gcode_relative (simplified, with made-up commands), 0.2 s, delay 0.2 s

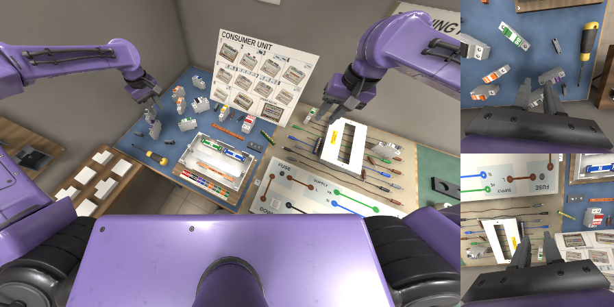R 414 -294 246, 0 0 -100, 36 93 0, 28. L 551 299 138, 0 0 -100, -73 69 0, 28. Base. Head 0 64. Camera 111 -2 617, 44 0 -90, -1 -100 0

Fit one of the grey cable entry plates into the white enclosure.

T1 G91 G1 X0.3 Y0.5 Z-0.1
M100 (base) 15.7 0.6 4.9
